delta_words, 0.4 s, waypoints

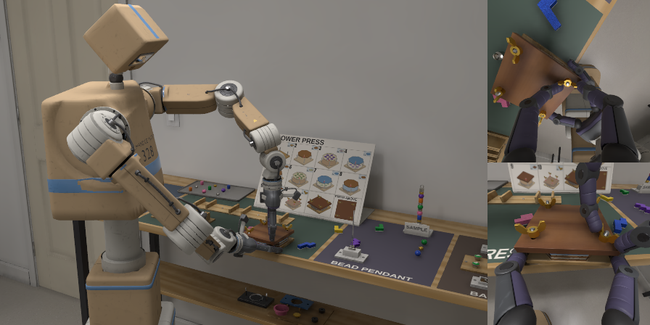R 50 681 1547, 53 37 76, 82 1 -58, 118, tips 0 -68 146, 0 67 147. L 82 631 1519, -1 100 0, 5 0 -100, 20, tips 0 20 147, 0 -16 147. Base. Camera 692, 0 26 97, 100 1 0

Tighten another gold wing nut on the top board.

R right 0 tipaway 0 close 15t500521503i500467503 L right 3 up 1 away 1 ccw 8 close 20t500487496i500514495 B500500500
